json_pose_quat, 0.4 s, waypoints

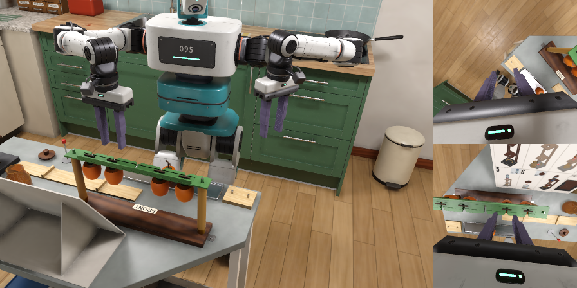R 547 -94 263, 0 1 -100, -15 -99 -1, 43. L 380 329 277, 1 0 -100, 75 -66 1, 50. Base. Camera 1328 354 806, -83 -17 -53, -22 98 3
{"right": {"position": [0.547, -0.094, 0.263], "rotation": [0.003, -0.997, 0.076, -0.002], "gripper": 0.043}, "left": {"position": [0.380, 0.329, 0.277], "rotation": [0.002, 0.912, 0.410, 0.002], "gripper": 0.050}, "base": [0.000, 0.000, 0.000]}

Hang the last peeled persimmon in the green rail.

{"right": {"position": [0.437, -0.041, 0.184], "rotation": [0.000, -0.974, 0.226, 0.001]}}
